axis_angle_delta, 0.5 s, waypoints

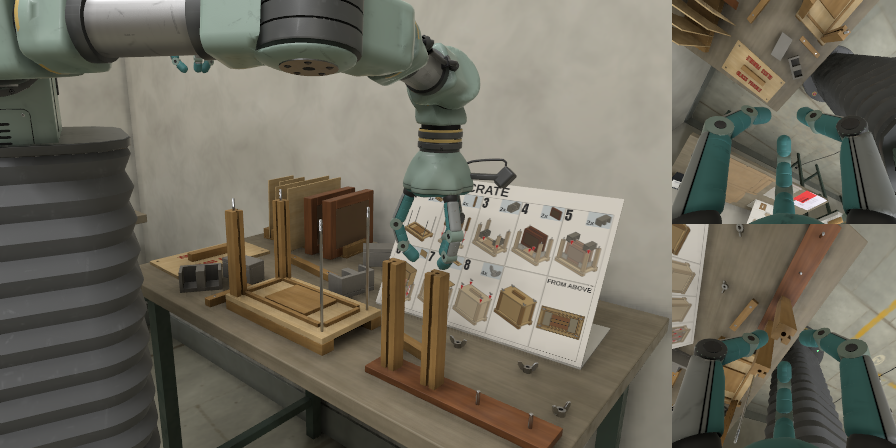R 571 -326 1024, -1 0 -100, -94 -34 0, 41, tips 0 -29 146, 25 14 146, -24 14 146. L 378 305 1301, 0 0 -100, 0 -100 0, 34, tips 0 25 147, 22 -13 147, -22 -12 147. Base. Camera 132 -901 1261, 42 87 -26, 90 -44 -1

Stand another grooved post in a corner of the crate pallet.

right position: 0.4 -0.3 -6.4; rotation: -0.57 -0.82 -0.06 0.4; gripper: 4.0; thumb: 0.0 0.0 0.0; index: -0.1 -0.1 0.0; middle: 0.0 0.0 0.0
left position: -0.1 0.1 0.0; gripper: 3.4; thumb: 0.0 0.0 0.0; index: 0.0 0.1 0.0; middle: 0.0 -0.1 0.0
base: 0.0 0.0 0.0
